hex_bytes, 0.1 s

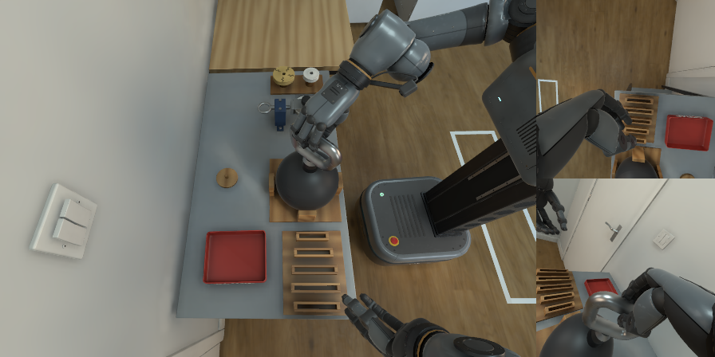R 87 495 312, -16 98 -14, -77 -21 -60, 14, tips 13 30 122, 25 59 124, 6 63 124, -14 67 122. L 133 541 -12, -55 56 62, -39 -83 41, 20, tips 17 -29 124, 25 -65 125, 6 -65 124, -14 -65 121. Camera 774, -3 91 42, 100 4 0

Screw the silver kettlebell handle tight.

8018048027FE7D28D8FF98008008008008008008008008008008008008007FD7FC800800800CB8800800800800800800800800800800800800
